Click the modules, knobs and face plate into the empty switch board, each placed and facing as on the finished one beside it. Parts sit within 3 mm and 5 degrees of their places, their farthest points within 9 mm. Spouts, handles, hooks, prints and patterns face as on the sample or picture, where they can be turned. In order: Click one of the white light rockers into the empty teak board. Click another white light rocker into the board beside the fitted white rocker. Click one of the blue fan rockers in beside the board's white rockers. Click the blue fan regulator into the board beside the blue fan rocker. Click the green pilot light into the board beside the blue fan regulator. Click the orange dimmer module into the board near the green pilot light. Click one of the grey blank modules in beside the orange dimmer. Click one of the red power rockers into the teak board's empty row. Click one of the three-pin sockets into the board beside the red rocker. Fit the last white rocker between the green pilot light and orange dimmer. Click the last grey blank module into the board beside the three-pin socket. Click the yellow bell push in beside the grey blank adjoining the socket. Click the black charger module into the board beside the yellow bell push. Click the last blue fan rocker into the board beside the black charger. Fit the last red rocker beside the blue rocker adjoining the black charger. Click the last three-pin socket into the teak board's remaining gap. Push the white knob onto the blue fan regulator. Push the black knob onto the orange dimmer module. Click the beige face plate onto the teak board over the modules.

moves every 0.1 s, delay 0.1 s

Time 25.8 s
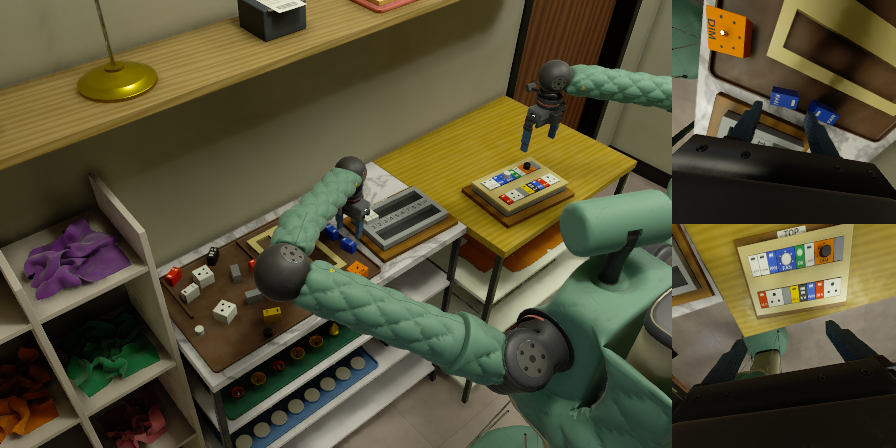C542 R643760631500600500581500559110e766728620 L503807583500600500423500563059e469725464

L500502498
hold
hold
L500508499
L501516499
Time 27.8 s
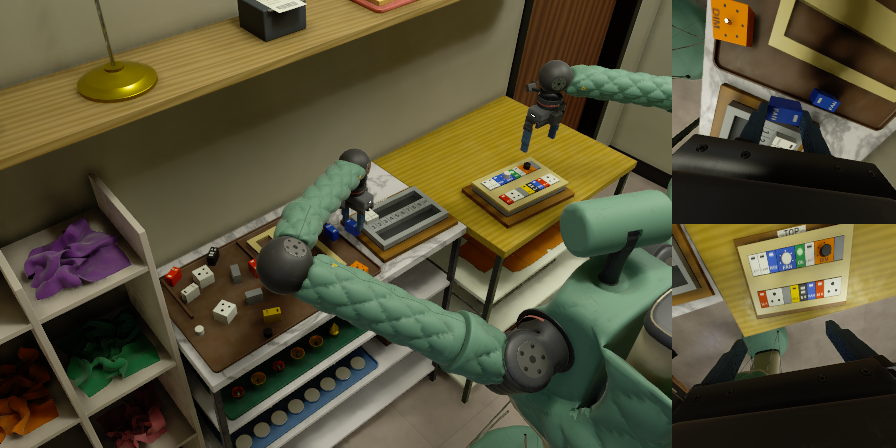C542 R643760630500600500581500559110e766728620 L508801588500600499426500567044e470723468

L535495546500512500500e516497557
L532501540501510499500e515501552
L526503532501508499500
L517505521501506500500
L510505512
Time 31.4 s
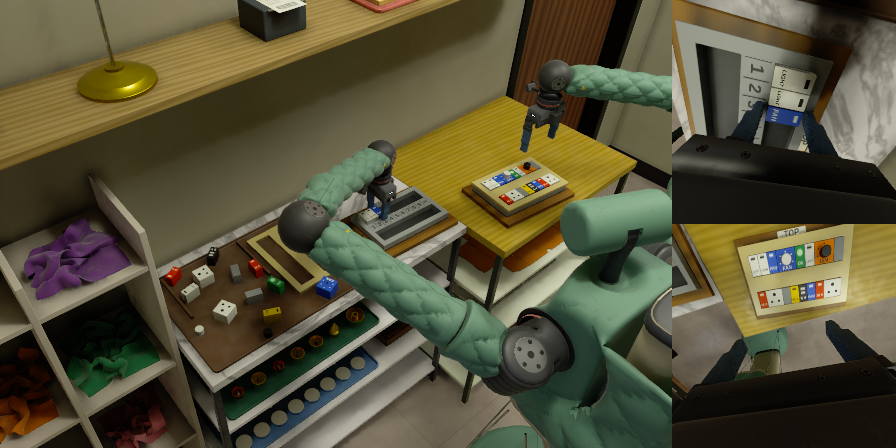C542 R642760631500600500581500559110e766728620 L526813612500600500441500581056e478726499

L500490499e503497504
L500482497501501500503e503494500
L496473489501505500500
L490470478500510500500
L480476463500516500500
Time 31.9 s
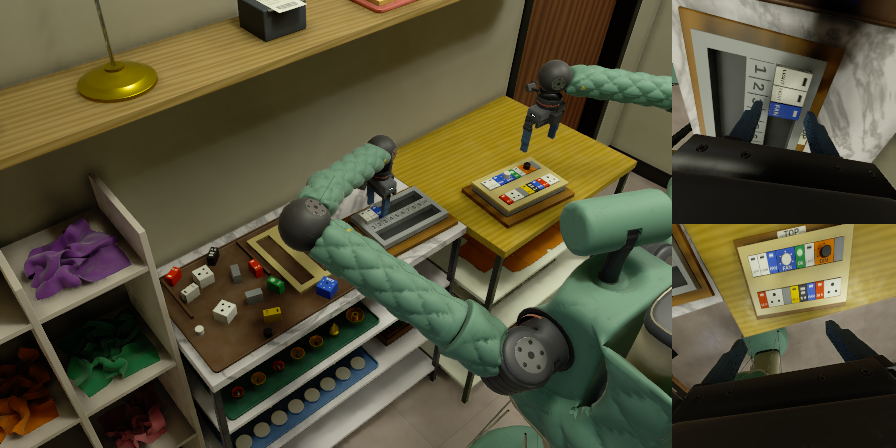C542 R643760631500600500581500559110e766728620 L525806611500600500444500583059e478722496

L474486451500521499500
L470494443500524499500
L470498442499525500500e481516444
L471499443499524501500e485516446
L472499443500525500500e487519443
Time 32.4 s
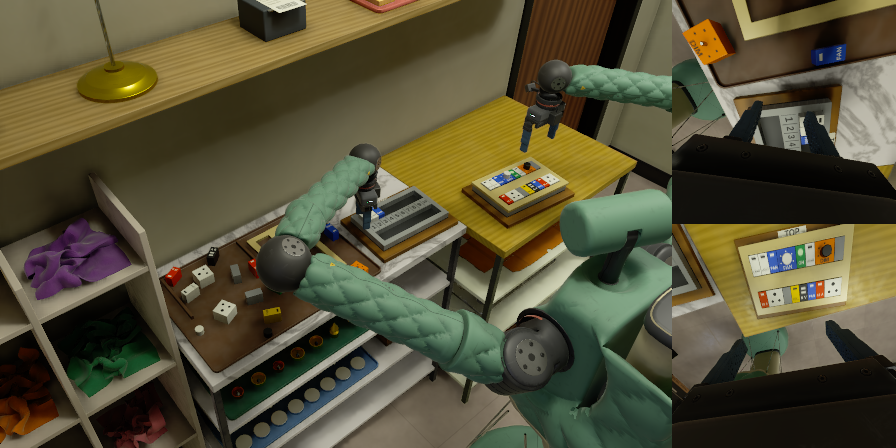C542 R642760630500600500581500559110e766728620 L512800586500600500478500598059e468727468

L471499443500525500500
L470500442499524500500
L471502443499524500500
L471504445499524500500e498527444
L476509453500521500500e501525453
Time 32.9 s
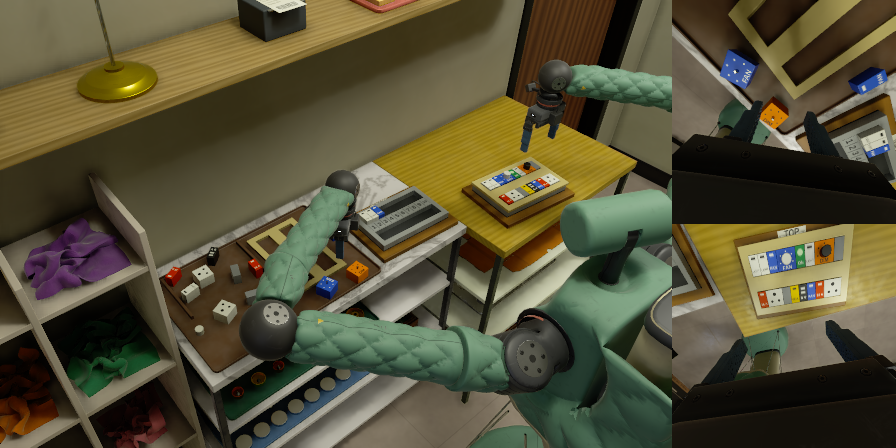C542 R642760630500600500581500559110e766728620 L497800556500600500523500597059e463739434

L483514464500516500500e501523465
L489516478499510501500
L495514490499505501500
L499508497500502500500
hold
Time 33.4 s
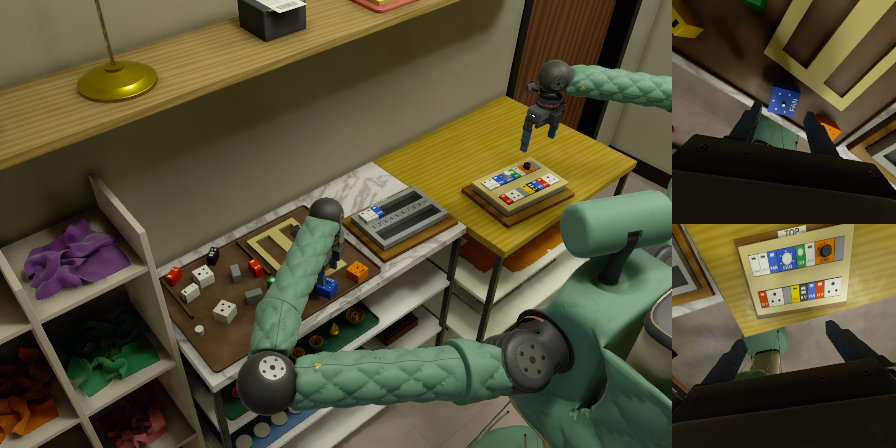C542 R642760630500600500581500559110e766728620 L488807540500600500547500588059e464750416

L501499499
hold
hold
hold
L501499500
hold
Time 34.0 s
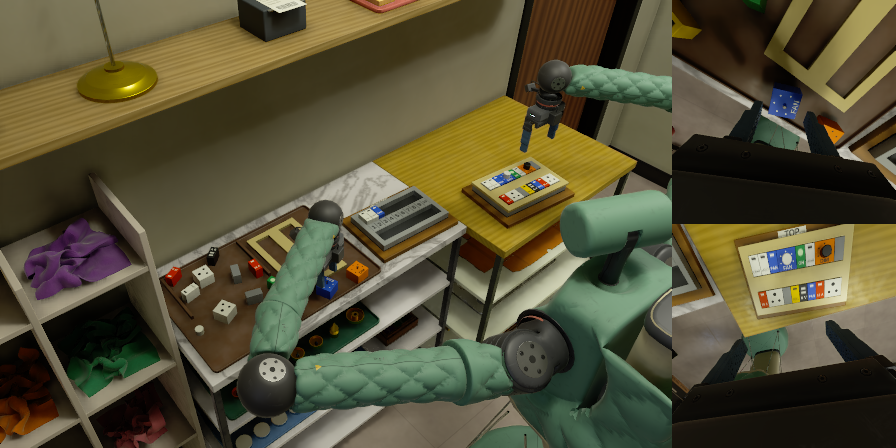C542 R642760630500600500581500559110e766728620 L488808540500600500548500588059e464751416

hold
L501498500
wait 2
L501508499
L501516499500501501500
L500519499
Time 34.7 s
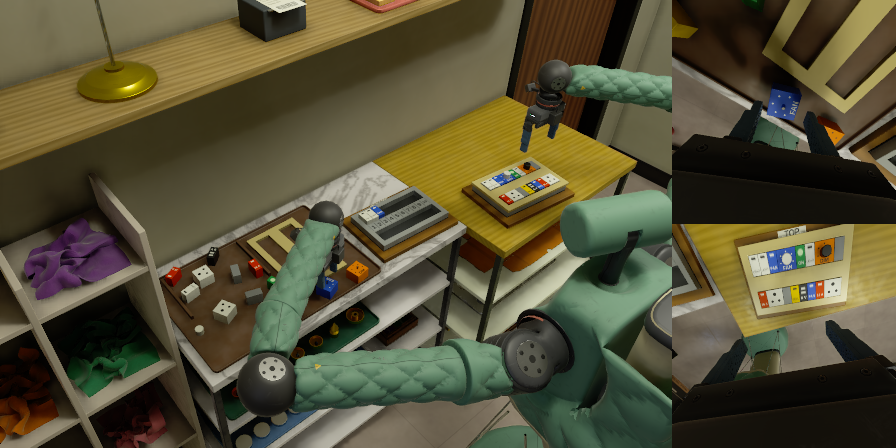C542 R642760630500600500581500559110e766728620 L488811540500600500548500588059e463751416

L500514499
L501510499
L501504499500500500460
L501500499500500500460
L501499499500500500460
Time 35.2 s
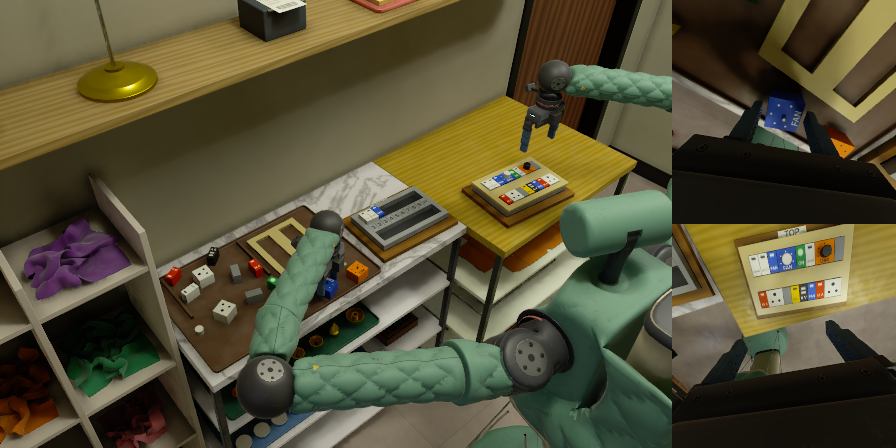C542 R642760630500600500581500559110e766728620 L488817540500600500548500587059e463753417

L501499500500500500460
L500499500500500500490
L500499499500500500490
L500497499500500500490
L501491499e500494503
L501482500e501489504
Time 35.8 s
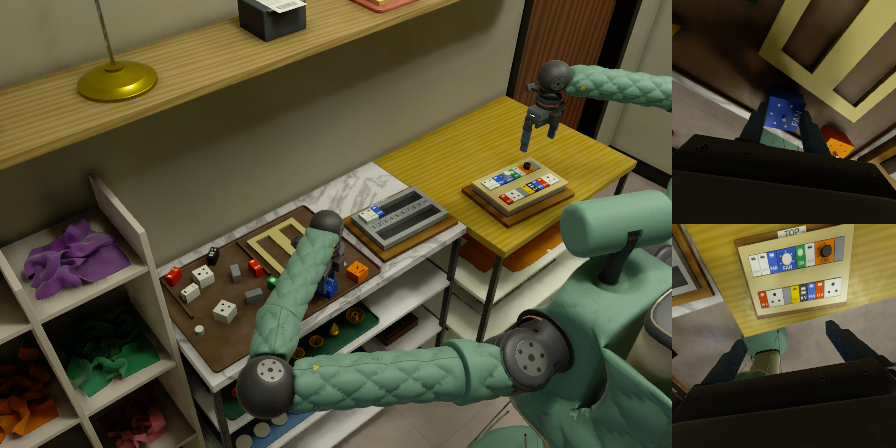C542 R642760630500600500581500559110e766728620 L488817540500600500548500588044e463753417

L502469501500501500500
L504461504500505500500
L511465517500515500500
L518475530500524500500
L523486538500529500500e497479549
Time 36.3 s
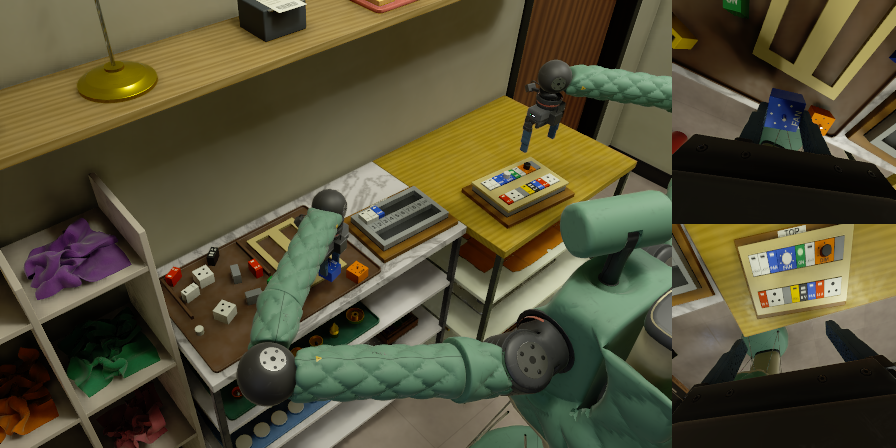C542 R642760630500600500581500559110e766728620 L490802543500600500557500582044e463747420

L523493539500530500500e498482549
L524497539500531500500e499485550
L524498538501530500500e500490550
L524498539501530500500e501492550
L524499539501531500500e503493551
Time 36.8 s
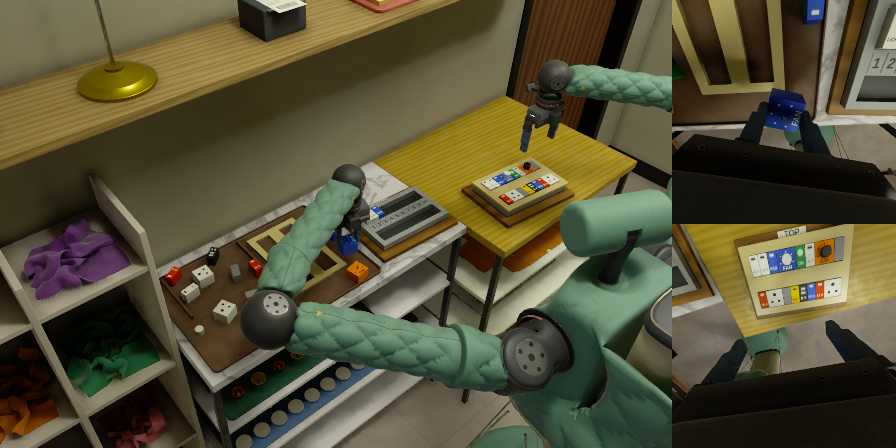C542 R642760631500600500581500559110e766728620 L503799566500600500594501535044e463738444

L523499539501530500500e505495551
L523499540501530500500e506497551
L524499539500531500500e507500552
L524498539500531500500e508501550
L523499539501530500500e510503550
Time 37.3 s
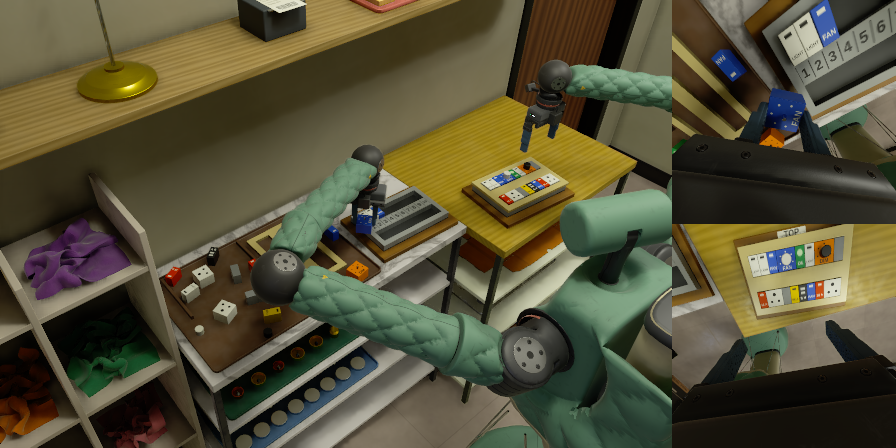C542 R643760631500600500581500559110e766728620 L516799588499600500598501478044e466735470

L523499538501530500500e511504548
L523499538501531500500e512506548
L522499537501529500500e513507546
L520501534500526499500e513508542
L517503528500521500500
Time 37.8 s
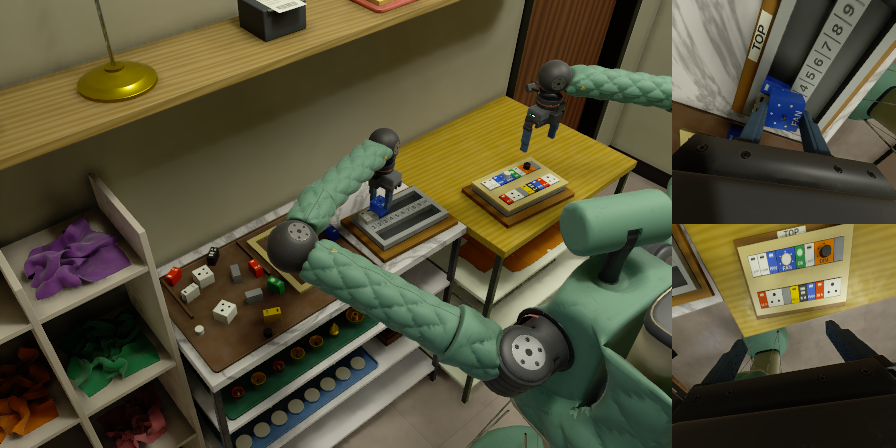C542 R643760631500600500581500559110e766728620 L528799609500600500572500430044e472735494

L512504520501513500500
L508506512501507500500
L503503505
hold
hold
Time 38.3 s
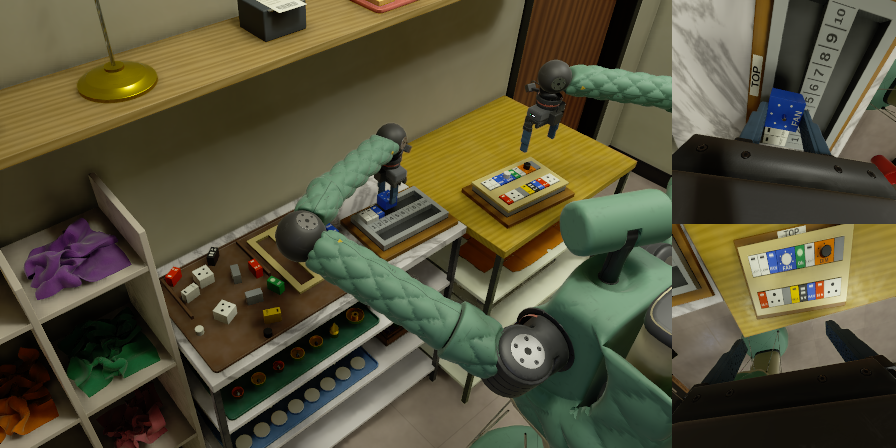C542 R642760631500600500581500559110e766728620 L533802618500600501559501419044e475738505

hold
hold
hold
L499498497
hold
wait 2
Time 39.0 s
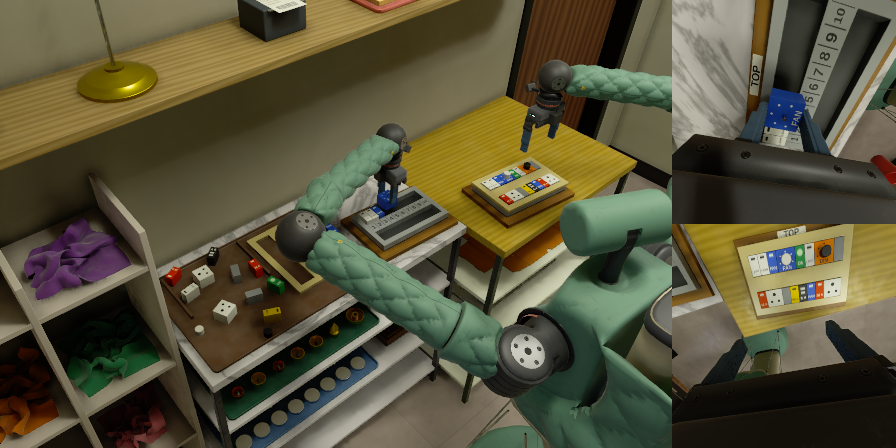C542 R643760631500600500581500559110e766728620 L533802617500600501559501419044e475738504

L499501499499500501500
L498503500498500502500
L499506500498501502500
L500508499
L500511498500500500500
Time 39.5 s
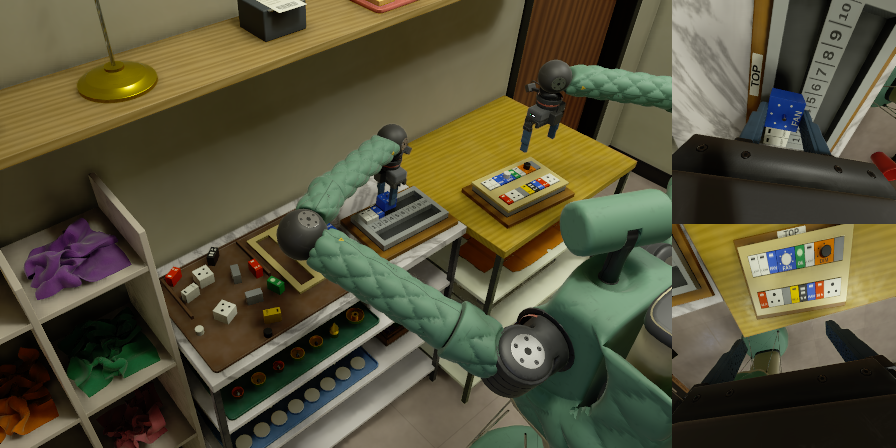C542 R643760631500600500581500559110e766728620 L533804618498600498558500419044e476738506

L499512498
L499514498
L500515499
L500516499e501508507
L500517499
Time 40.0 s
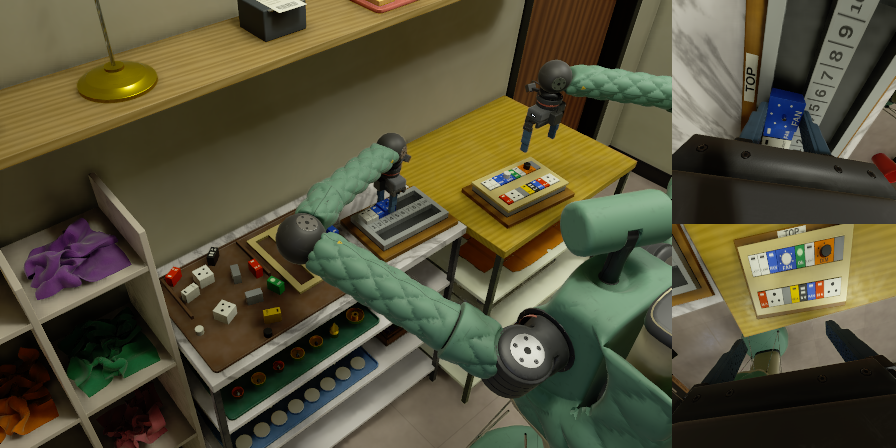C542 R643760630500600500581500559110e766728620 L533811617498600498558500419044e475742507

L499519499
L499521499
L499520499
L499519499
L499510499
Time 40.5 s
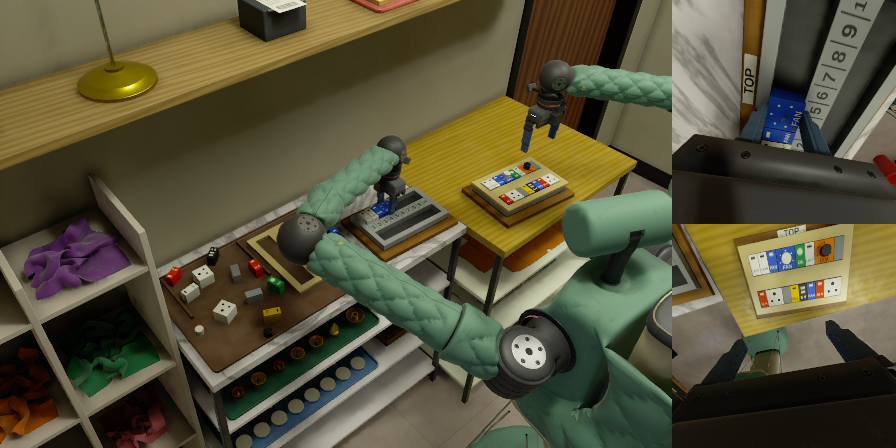C542 R643760630500600500581500559110e766727620 L533812617498600499558500419044e475742507

L499502499
L500500499
hold
hold
hold
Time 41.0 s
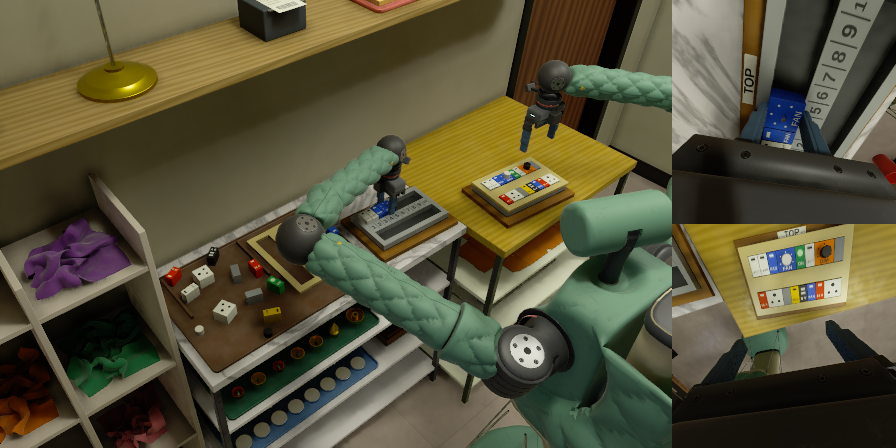C542 R642760631500600500581500559110e766728620 L533812617498600498558500419044e475742507

L500500499500500500512
hold
hold
hold
L500497499
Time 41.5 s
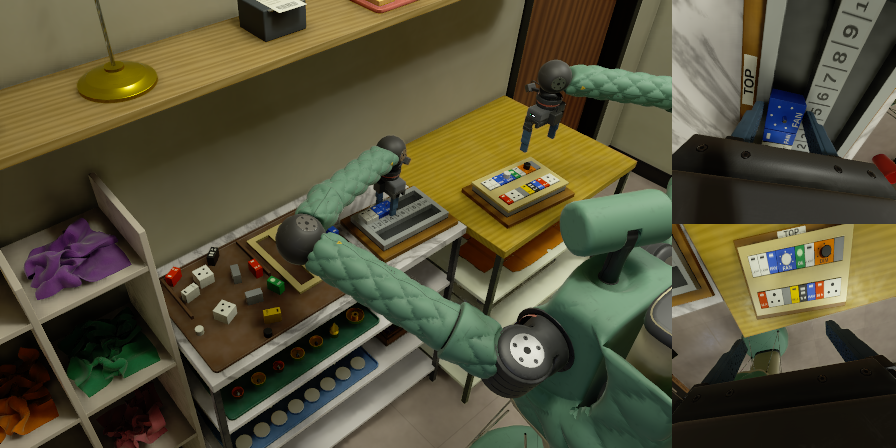C542 R642760631500600500581500559110e766728620 L533813618498600498558500419056e475742507

L500490498
L498482497500500500503
L492473491500499500500
L483469483500498500500e496488483
L469475471501496500500e488493467
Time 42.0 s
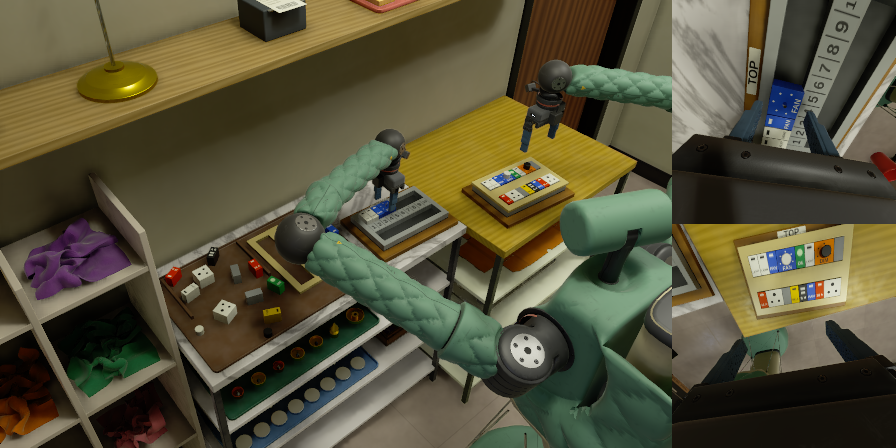C542 R643760631500600500581500559110e766728620 L530805615498600498559500419059e475740505

L459486460500494500500e482501456
L454495455500494500500e480508450
L453498455500494500500e483509451
L454499456500494500500e485511451
L454499456500494500500e487512451
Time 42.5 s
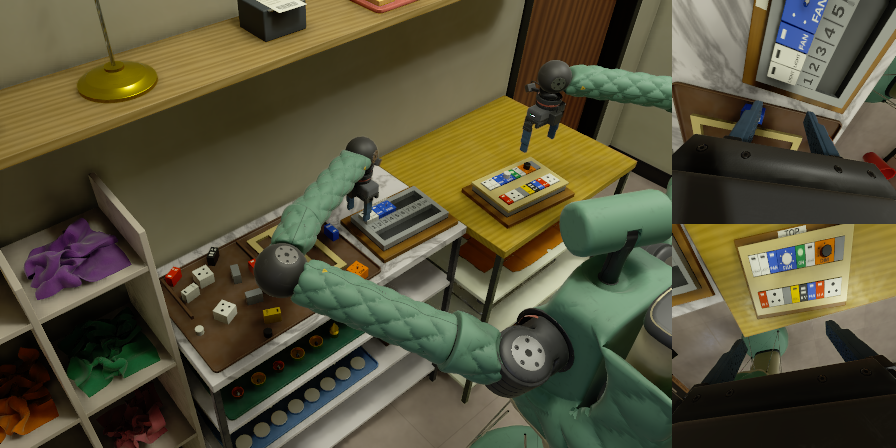C542 R642760630500600500581500559110e766728620 L508800595498600499567500426059e466739479

L453499455500494500500e489513450
L454499455500494499500e492513451
L455499456500494499500e494513453
L452499455500494500500e496514453
L454499456500494500500e498515456
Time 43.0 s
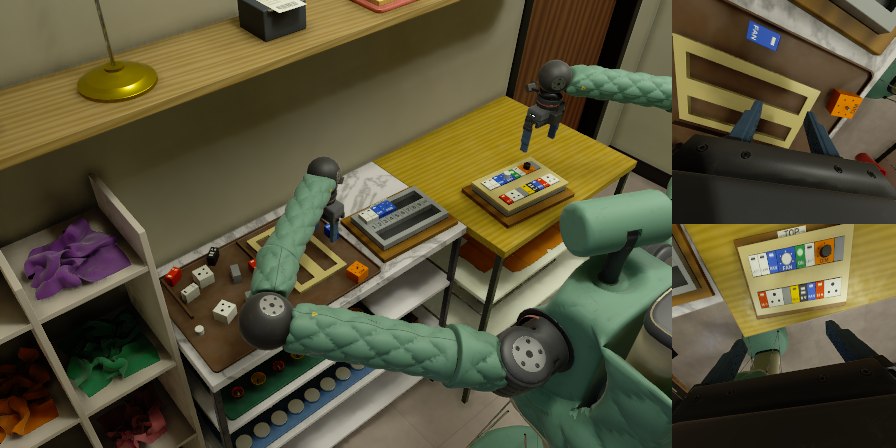C542 R642760631500600500581500559110e766728620 L483800571500600499575500434059e461745450

L455500457500494500500e500515458
L453500456500494500500e501516458
L456503458500494500500e502516463
L462509463500495500500e503515468
L470514470500496500500
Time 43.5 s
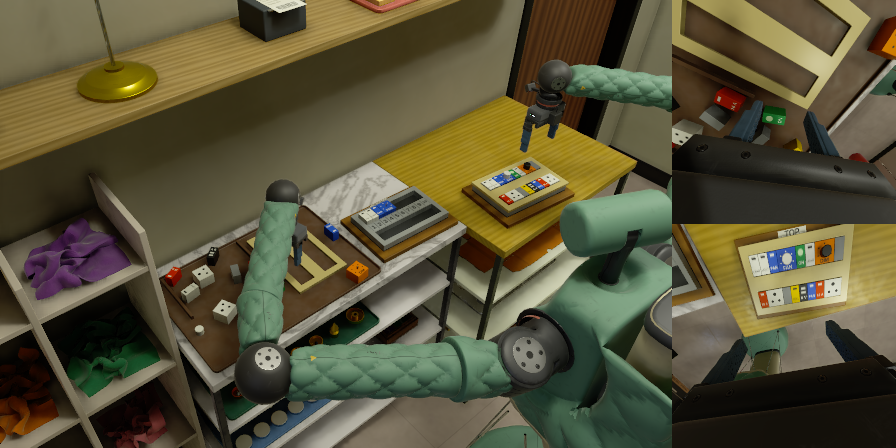C542 R642760630500600500581500559110e766728620 L459801548500600500582500442059e461753424

L482515482500497500500
L492514492
L499508498
hold
hold
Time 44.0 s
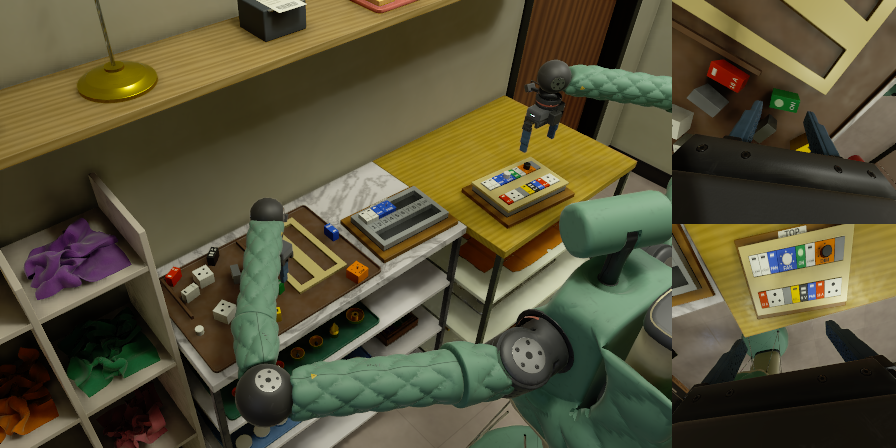C542 R642760630500600500581500559110e766728620 L452808542501600500584500445059e462759416

hold
hold
hold
L502498501
hold
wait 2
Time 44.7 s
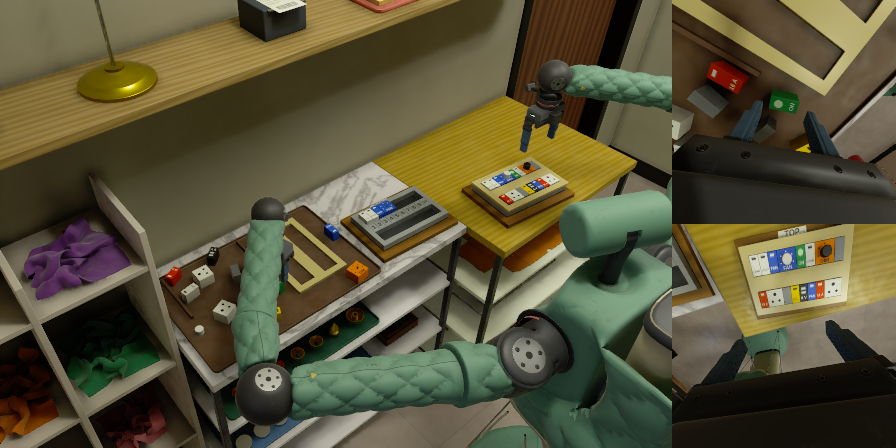C542 R642760630500600500581500559110e766728620 L452808542501600500584500445059e462759416

L501507499500500501500
L500516499
L500519499
L501515499
L501509499
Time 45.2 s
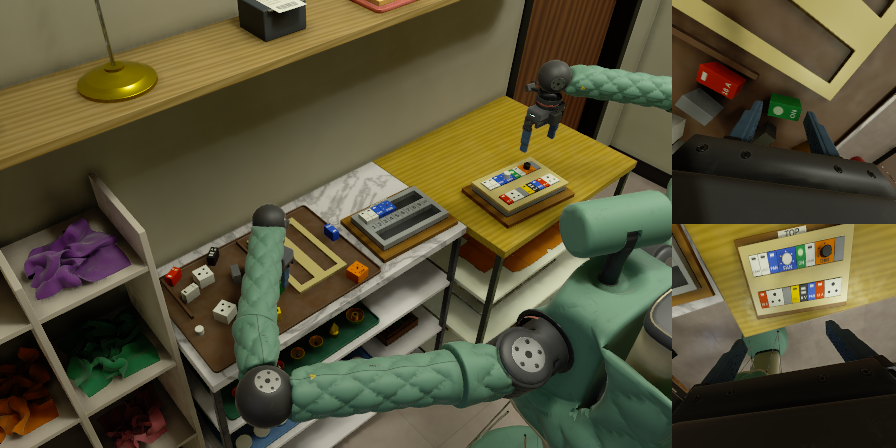C542 R642760630500600500581500559110e766728620 L452815542500600500584500445059e462761416

L501504499500501500460
L501500500500501500460
L501498500500500500460
hold
L501498499500500500490
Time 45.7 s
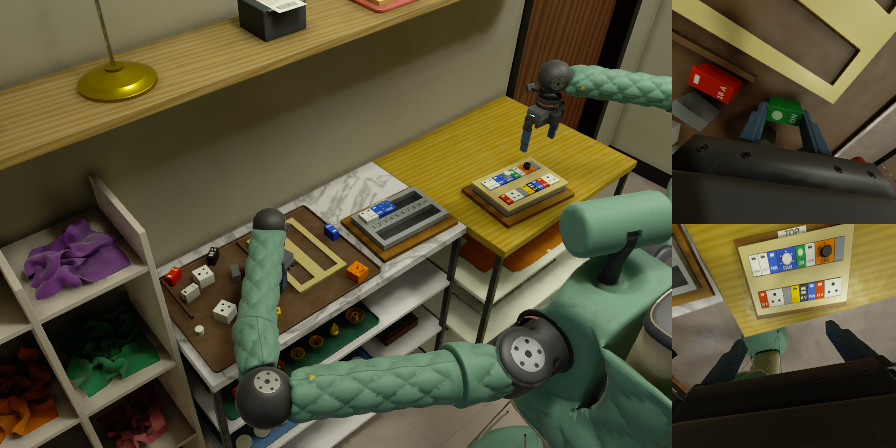C542 R642760630500600500581500559110e766728620 L452817542500600500583500445044e462761416

L501499499500500500490
L501497499500500501490
L501490500
L502481500500500500500e500490505
L503469501
L507460505
L521464518500502500500
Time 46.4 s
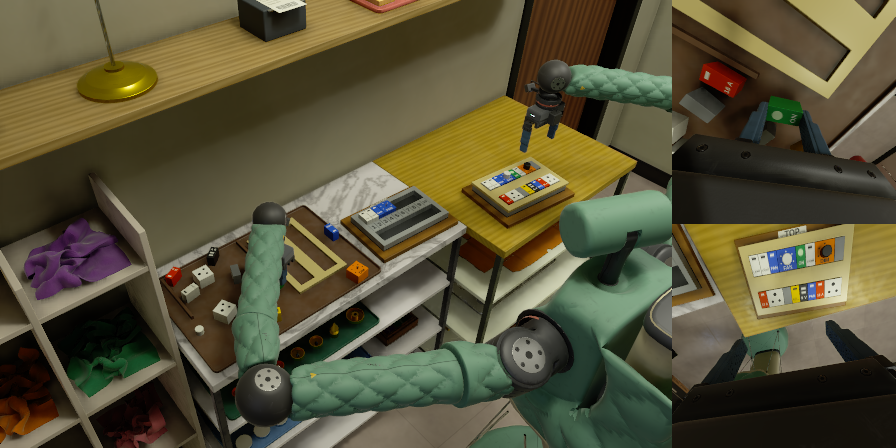C542 R642760630500600500581500559110e766728620 L452810542500600500583500445044e462758416

L535475531500505500500
L543487539499506500500e495482544
L546494541500505500500e497481548
L547497542500505500500e498484549
L547498541501506500500e499488550
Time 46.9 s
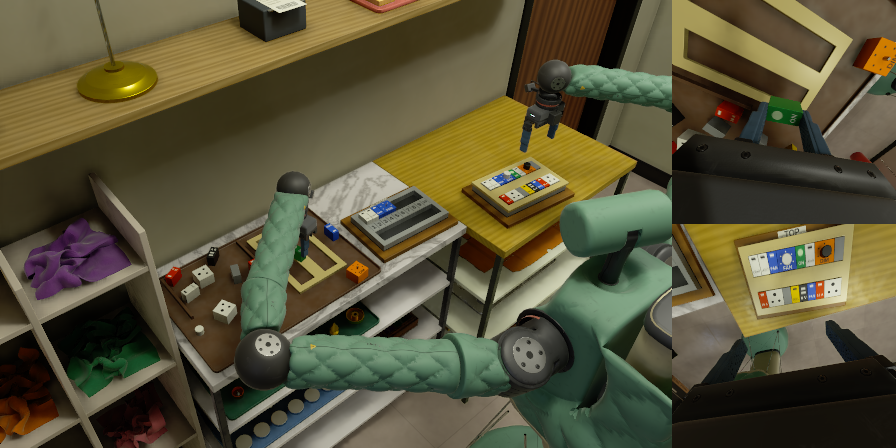C542 R642760631500600500581500559110e766728620 L470799558499600499579500439044e461750433

L547499542501506500500e501487554
L546499541500505500500e503488554
L548499542500506500500e506488558
L547499542500506499500e508490557
L546498541501505499500e510492556
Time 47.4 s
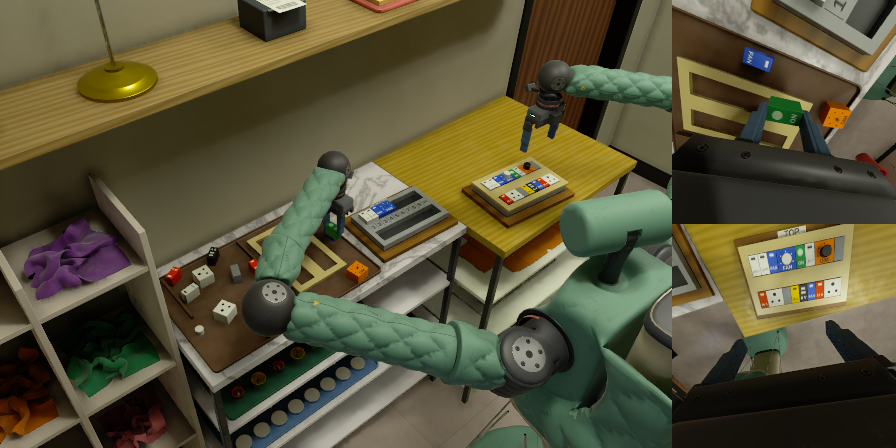C542 R642760631500600500581500559110e766728620 L495799581499600499572500431044e462742459

L546498541501505500500e512494557
L546498540501506500500e515495558
L546499540500506500500e518495558
L546500541500506500500e520497558
L544500540501505500500e522498555
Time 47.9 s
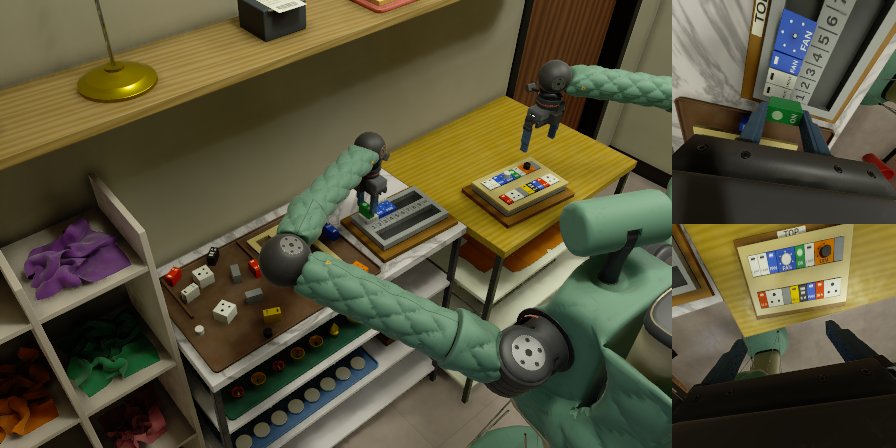C542 R643760631500600500581500559110e766728620 L517799601499600499565500424044e469737488

L540501535501504500500e521500549
L532503528501504500500e518503540
L522504519
L513505510
L506503504
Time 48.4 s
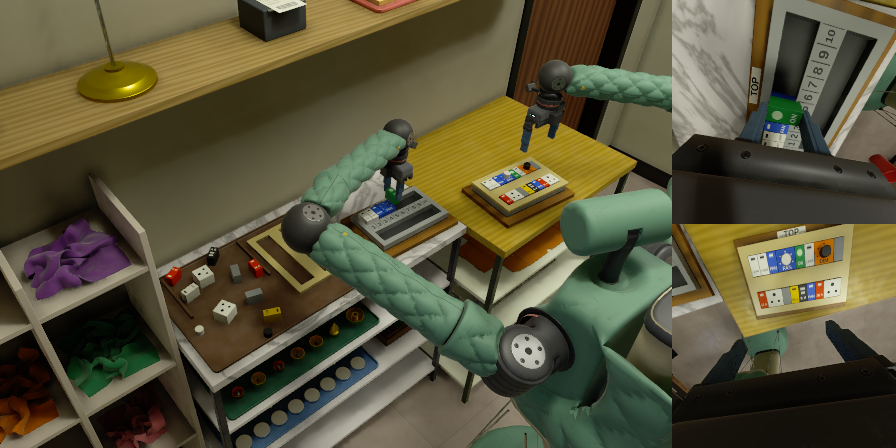C542 R643760631500600500581500559110e766728620 L538801621499600500559500419044e479736510

hold
hold
hold
hold
hold
L498499498
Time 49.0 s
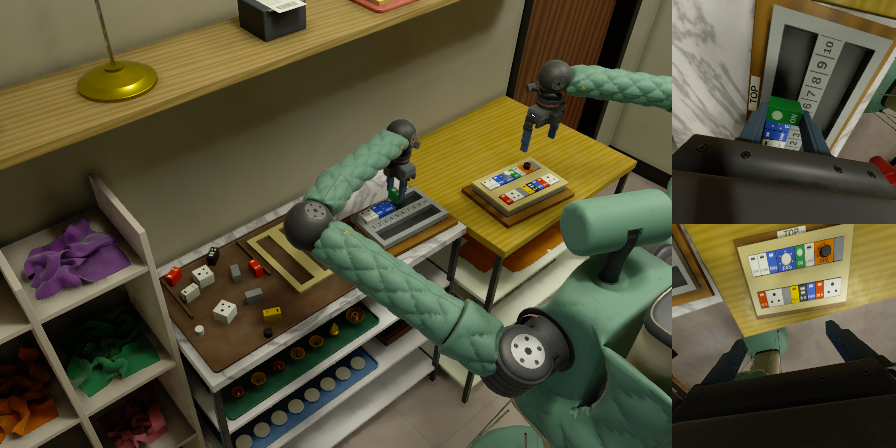C542 R643760631500600500581500559110e766728620 L540802623499600500559501419044e480736512

hold
hold
L500498498
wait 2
L500500499500500499500
L500502499
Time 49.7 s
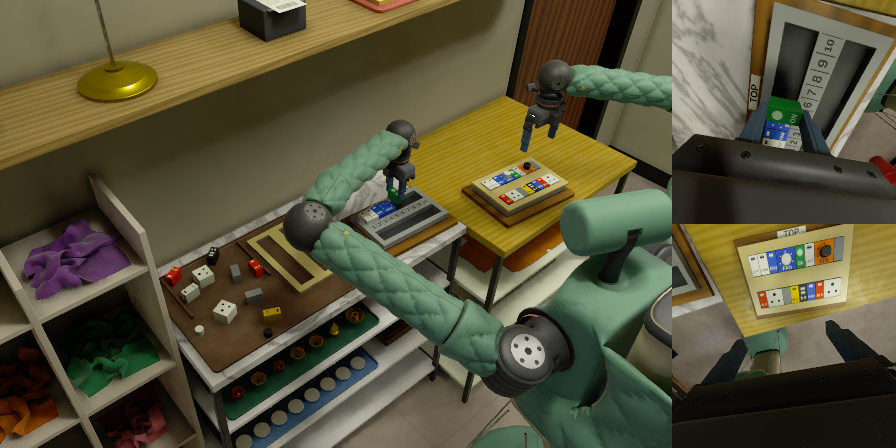C542 R643760631500600500581500559110e766728620 L540802622499600500559501419044e479736511

L500505498
L500507498
L500510499
L500512499
L500515498
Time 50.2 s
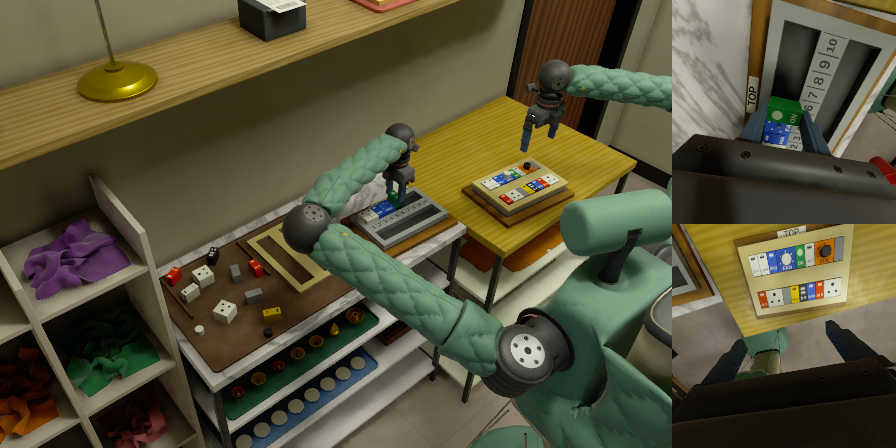C542 R643760631500600500581500559110e766728620 L540805622500600500559500419044e479739512

L499515499
L499515499
L500518498
L500518498e501510507
L500522498e501511507
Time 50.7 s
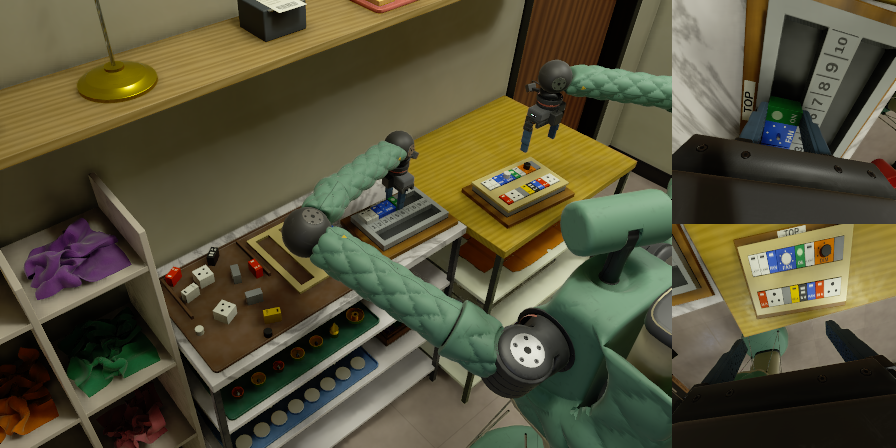C542 R643760630500600500581500559110e766727620 L540811622500600501559501419044e478742512

L500519498
L500518498
L500510498
L500502498
L500499498
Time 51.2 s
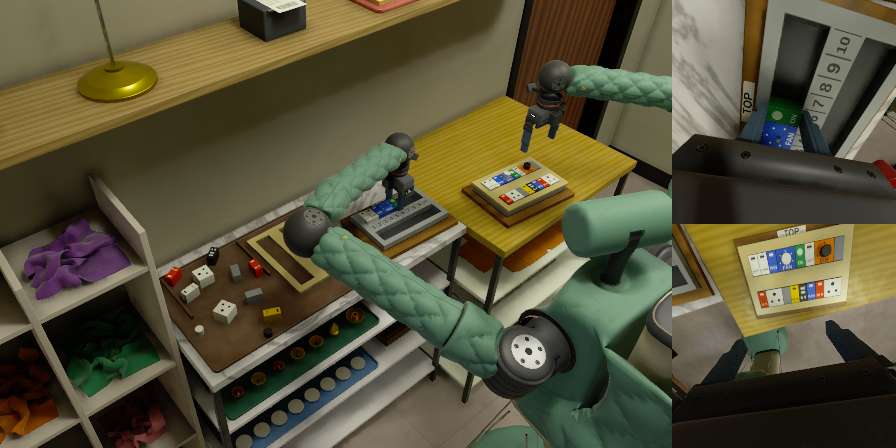C542 R643760630500600500581500559110e766728620 L540812622500600501559501419044e478742513

hold
hold
hold
L500499498499501499512
hold
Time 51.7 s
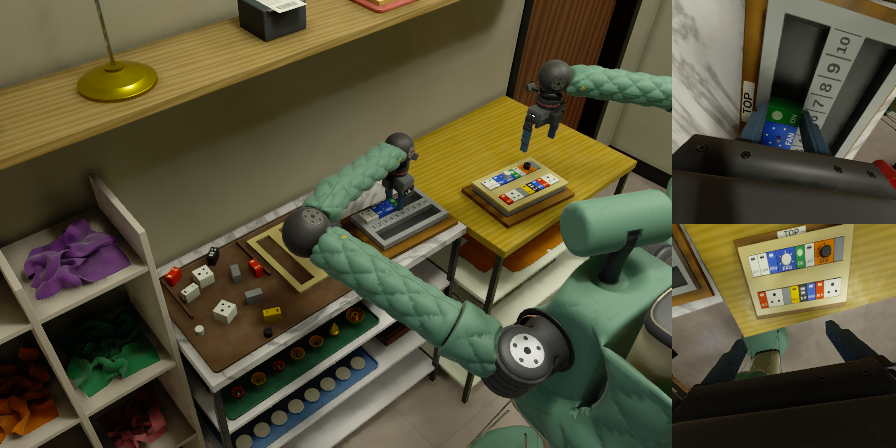C542 R643760631500600500581500559110e766728620 L540812622500600501559501419044e478742512

hold
hold
L500497499500500500500
L500490499
L499482497500500500503
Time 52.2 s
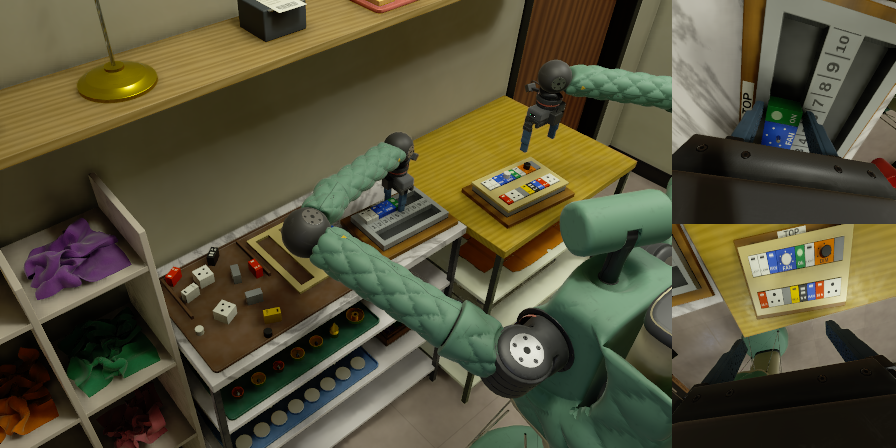C542 R642760631500600500581500559110e766728620 L540812622500600500558500419056e478742512

L495473488500499500500
L489469476500497500500e494487480
L481475458500495500500e486489464
L476487445500495500500e479498451
L473495439500495500500e478503445
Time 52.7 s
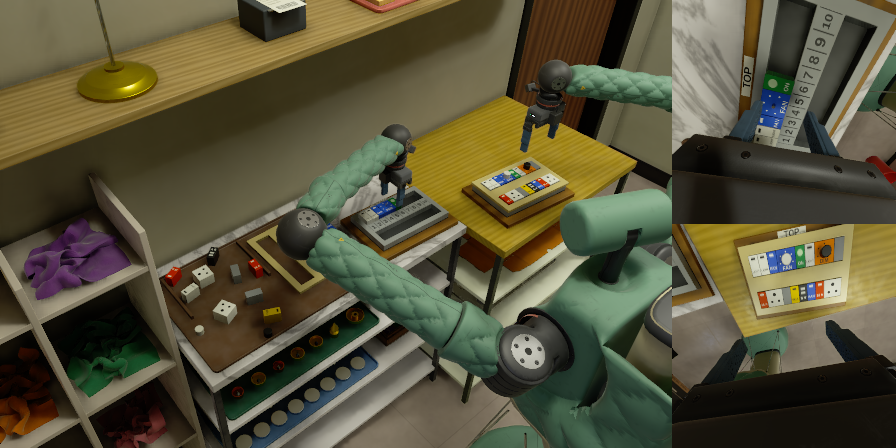C542 R643760631500600500581500559110e766728620 L535801613500600500561500421059e475736501

L472498439500494500500
L473499440499494500500
L473500439499494500500
L473501439500494500500e488511438
L473502439500494500500
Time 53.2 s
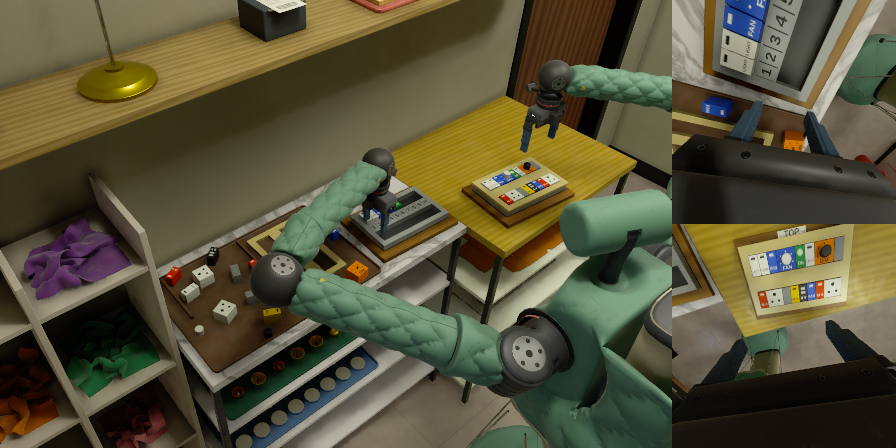C542 R643760631500600500581500559110e766728620 L521800581500600500569500428059e464739468

L477507446499495500500
L480514454499496500500
L488517472499497500500
L493517486
L498510495
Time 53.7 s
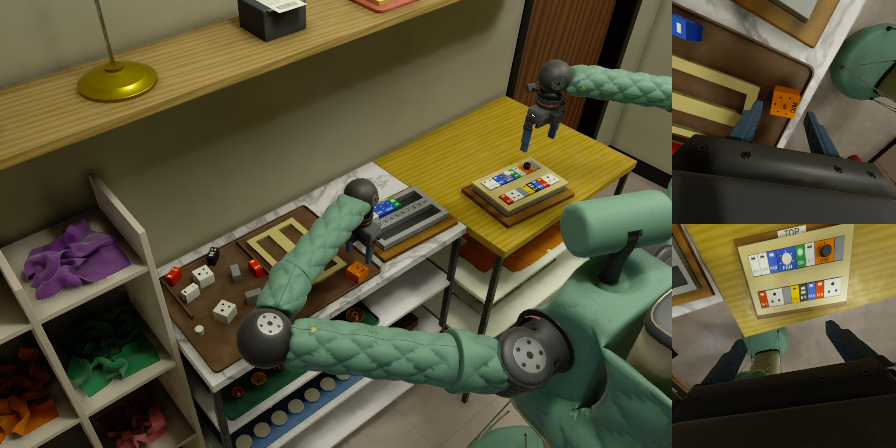C542 R642760630500600500581500559110e766728620 L510805556500600500575500434059e460748440

L500503498500500500500
hold
hold
hold
hold
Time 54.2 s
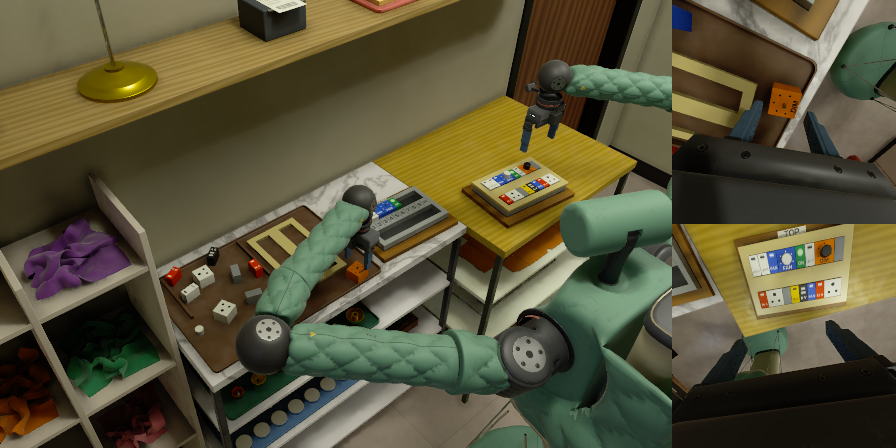C542 R642760630500600500581500559110e766728620 L509808554500600500576500434059e460749438

L500499500
L501499500e500497504
hold
hold
hold
L500508499
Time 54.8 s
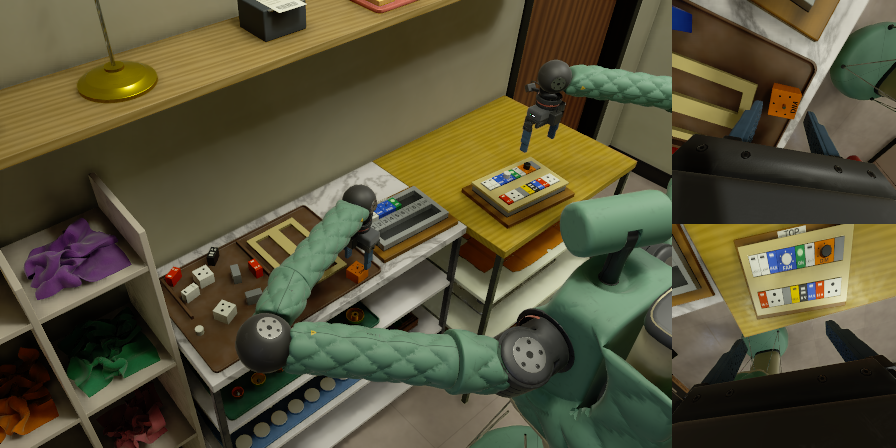C542 R642760631500600500581500559110e766728620 L509808555500600500576500434059e460748438

L499517499
L500519498
L500515498
L500509499
L501505499500500500460
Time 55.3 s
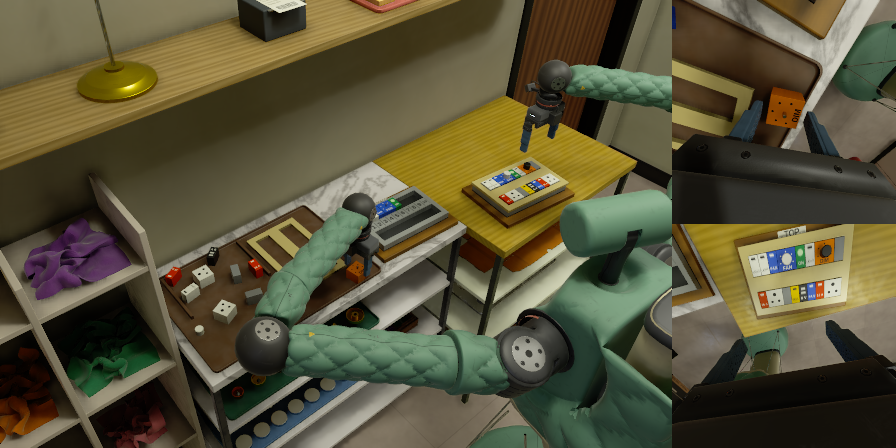C542 R642760631500600500581500559110e766728620 L509815555500600500576500434059e460752439

L501501499500500500460
L500499499500500500460
L500498499501500500460
L500499499501500500490
L500499499500500500490
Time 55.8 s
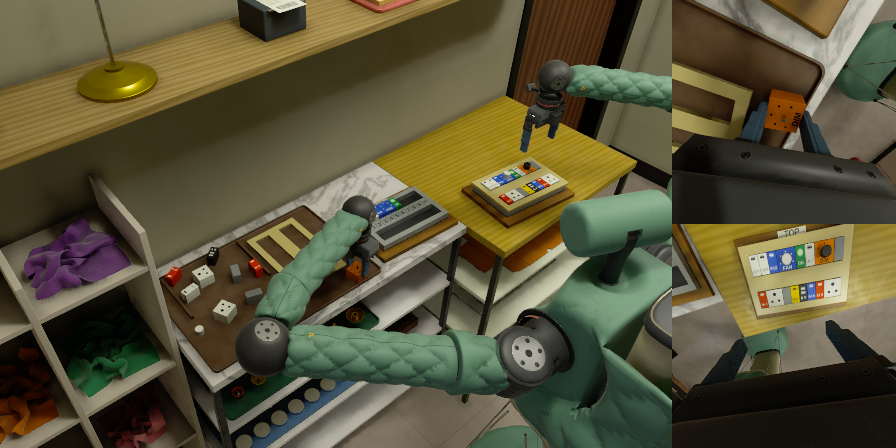C542 R642760631500600500581500559110e766728620 L509817555500600500576500434044e459752439

L500497499500500500490
L500491499
L501483499e502491504
L501471500
L504462504
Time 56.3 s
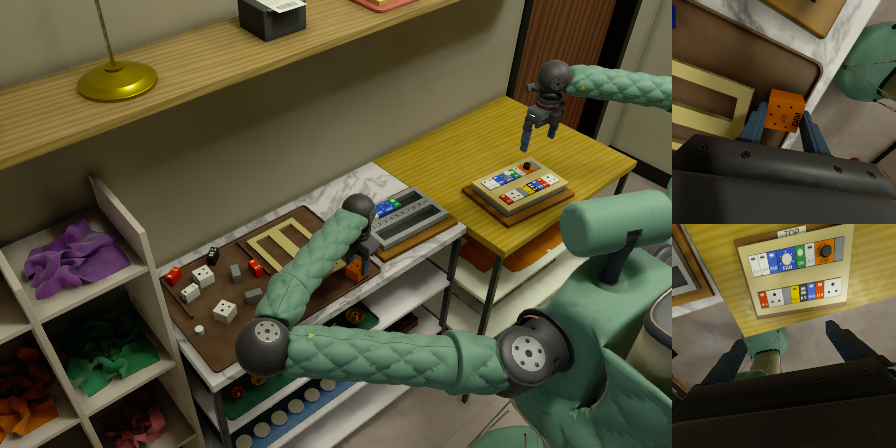C542 R642760631500600500581500559110e766728620 L509814555500600500576500434044e460751438

L512465520500502500500
L520474537500503500500e505478550
L527485548499504501500e507478564
L529493551500505501500e508485565
L529498551501505500500e510490564
